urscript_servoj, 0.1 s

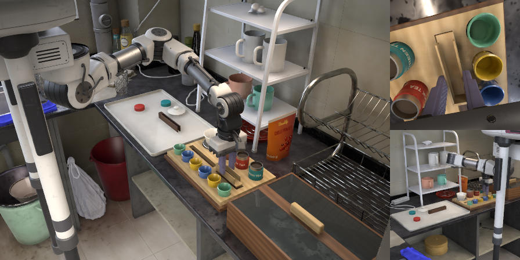R joints -25 96 104 115 -90 -75 1, 620 -224 66, 0 0 -100, -100 0 0, 25. Torso joints 635. Base. Camera 14 -985 784, 46 72 -51, 84 -54 -1
servoj([-0.4380, 1.6758, 1.8181, 2.0032, -1.5668, -1.3059, 0.0232])
rq_move(198)
set_torso([0.635])
set_base([0.000, 0.000, 0.0000])

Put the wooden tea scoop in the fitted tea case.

servoj([-0.4421, 1.6721, 1.8209, 2.0027, -1.5599, -1.3012, 0.0260])
rq_move(254)
set_base([0.000, 0.000, 0.0001])
